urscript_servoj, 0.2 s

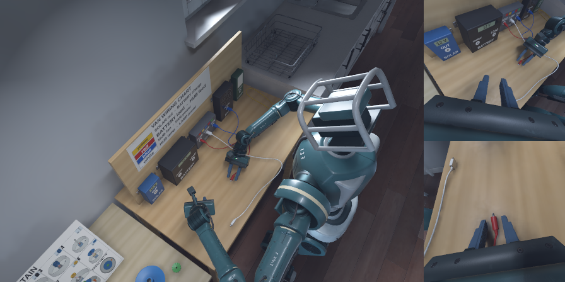R joints 61 21 -94 86 -89 43 -45, 407 70 16, -10 63 -77, 99 16 0, 32. L joints 82 98 -90 124 -72 45 -34, 394 323 217, 45 -50 -74, -76 -66 -1, 25. Torso joints 451. Base. Camera 6 647 1314, 39 -44 -81, -81 -58 -7
servoj([1.0713, 0.3694, -1.6334, 1.5000, -1.5480, 0.7516, -0.7892]) # right
rq_move(181) # right
servoj([1.4396, 1.7184, -1.5748, 2.1619, -1.2534, 0.7878, -0.5892]) # left
rq_move(198) # left
set_torso([0.451])
set_base([0.000, 0.000, 0.0000])

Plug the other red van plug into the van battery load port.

servoj([1.0655, 0.3647, -1.6342, 1.4885, -1.5469, 0.7496, -0.7969]) # right
rq_move(182) # right
servoj([1.4393, 1.7164, -1.5754, 2.1589, -1.2520, 0.7879, -0.5907]) # left
